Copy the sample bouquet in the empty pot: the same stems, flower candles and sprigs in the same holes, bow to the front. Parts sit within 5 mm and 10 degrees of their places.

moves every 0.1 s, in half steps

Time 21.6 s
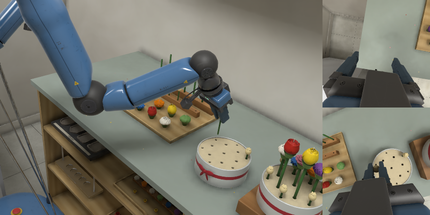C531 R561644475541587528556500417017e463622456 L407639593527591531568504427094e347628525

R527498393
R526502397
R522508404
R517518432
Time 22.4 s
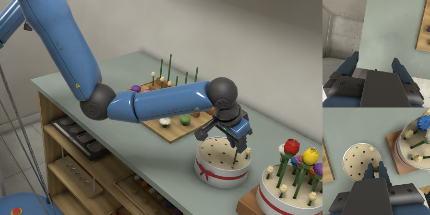C531 R568648447541587527556499417017e469618447 L408639593527591531568504427094e347628525

hold
R498508499
R498516499498500499500
R498518499
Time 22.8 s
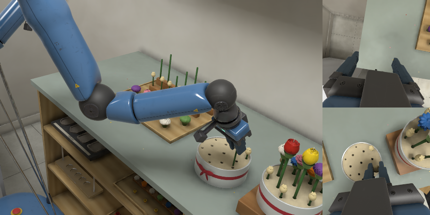C531 R568650447541587527556499417017e468619447 L408638593527591531568504427094e347628525

R500518500
R500522500
R500528500
R498534501
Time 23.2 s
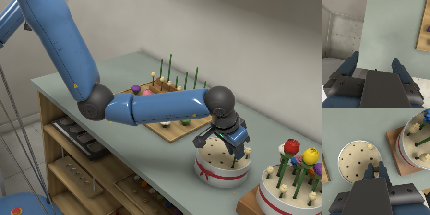C531 R568655447541587526556499417017e467619447 L407639593527591531568504427094e347628525

R500536500
R500534500
R498526499
R498512499
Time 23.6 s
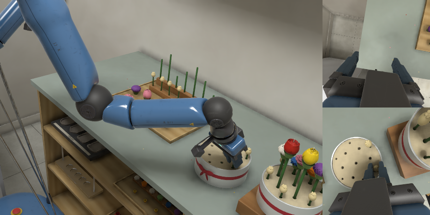C531 R568662447541587526556498417017e466620447 L408638593527591531568504427094e347628525

R498504499
hold
hold
R498502499500500500510
R498502499500500500509
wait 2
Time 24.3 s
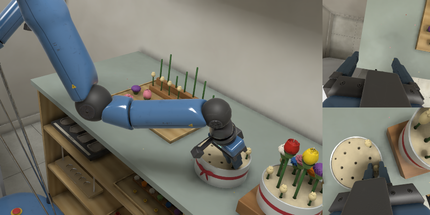C531 R568663447542587526556498417025e466620447 L407639593527591531568504427094e347628525

hold
hold
hold
hold
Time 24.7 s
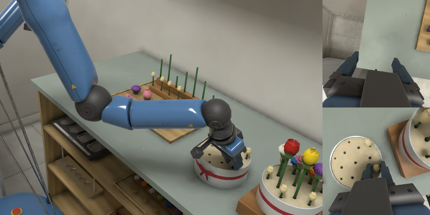C531 R568663447542587526556498417026e466620447 L407638593527591531568504427094e347628525

hold
hold
R502498501
hold
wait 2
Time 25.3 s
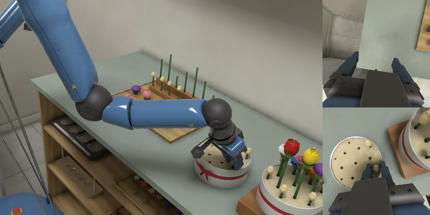C531 R568663447542587526556498417026e466620447 L408638593527591531568504427094e347628525

R500474500
R498450501
R494444515
R489450534500500500508
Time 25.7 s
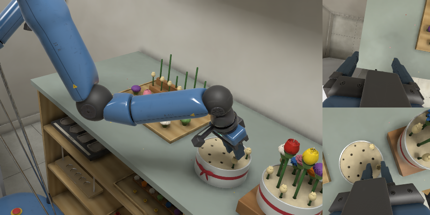C531 R567653449542587526556498417026e466620448 L408638593527591531568504427094e347628525

R476464564500498500500
R467480589
R465494598502498501500
R464500600502496501500
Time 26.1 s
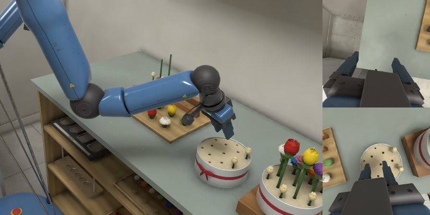C531 R560649468541587527557498418034e461622453 L407639593527591531568504427094e347628525

R464502600
R464506600
R464508600502498501500
R464508600502496501500
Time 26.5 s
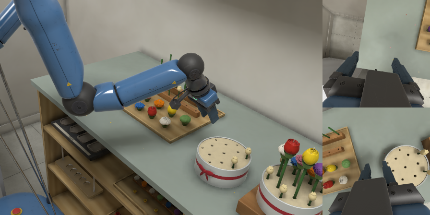C531 R552651490541587528558499419034e454624459 L408638593527591531568504427094e347628525

R464510600
R464510600
R464510600502496501500
R463510598
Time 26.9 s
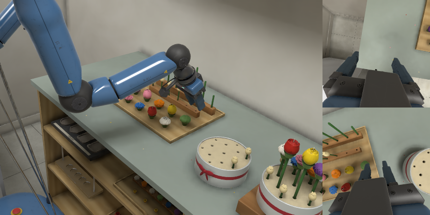C531 R544653512540587529560500420034e451625464 L407639593527591531568504427094e347628525

R465510598
R464510600500498500500
R464510600500496500500
R465510598502496501500
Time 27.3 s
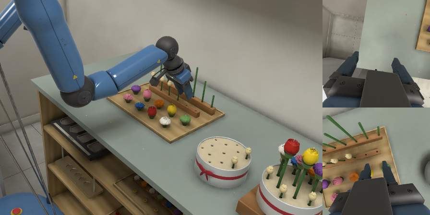C531 R536655534539587530561499421034e450624470 L407639593527591531568504427094e347628525

R465510596
R466510592502498499500
R472508573
R482504551500498500500
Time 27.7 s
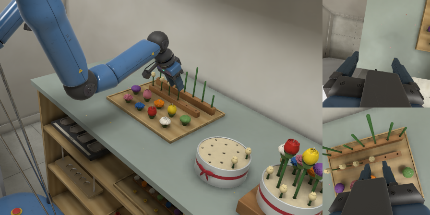C531 R529658552539587531562500422034e451623477 L407639593527591531568504427094e347628525

R491502525
R496500507
R500498500
hold
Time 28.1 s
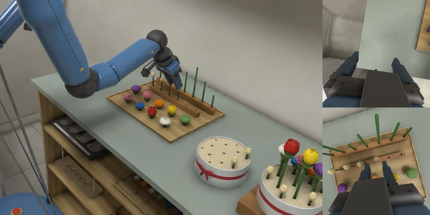C531 R529658554539587531563500422034e452622479 L408638593527591531568504427094e347628525

hold
hold
R511516507
R520532516
R524536517
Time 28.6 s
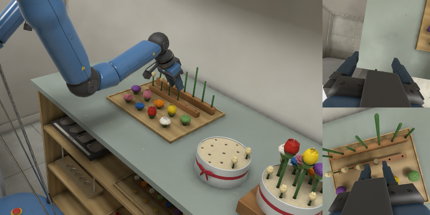C531 R531661556539587531563500422034e453621481 L407638593527591531568504427094e347628525

R520530516
R510516509
R501504502
hold
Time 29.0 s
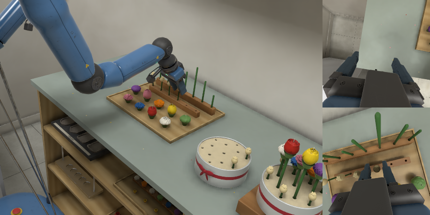C531 R534666558539587531563500422034e455620483 L408639593527591531568504427094e347628525

R498498499502500501466
R500498500
hold
hold
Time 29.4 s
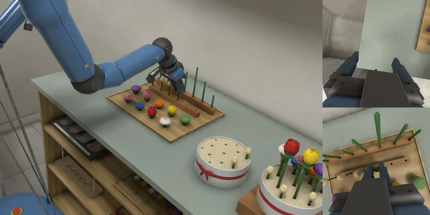C531 R534665558539587532563501422018e455620482 L407639593527591531568504427094e347628525

R500500500
hold
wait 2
R500474500
R501448496
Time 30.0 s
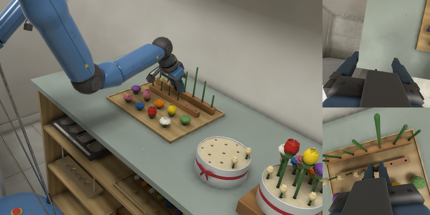C531 R534663558539587532563501422017e455620482 L408639593527591531568504427094e347628525

R510436478
R523438454
R536452429
R545466413498500499500
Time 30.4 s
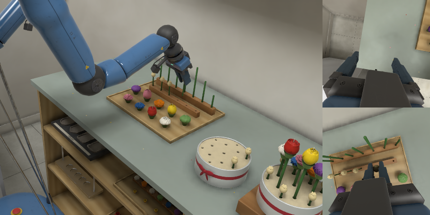C531 R538651549539587532563501422017e457620480 L407639593527591531568504427094e347628525

R551476404
R551482404
R549484404
R550486402
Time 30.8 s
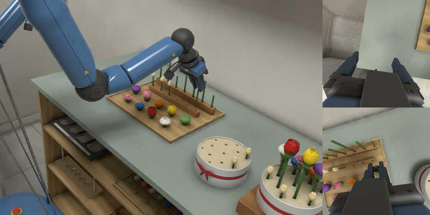C531 R550646528539587531563500422017e461621473 L408639593527591531568504427094e347628525

R550488402
R552490402
R552492402
R550492402
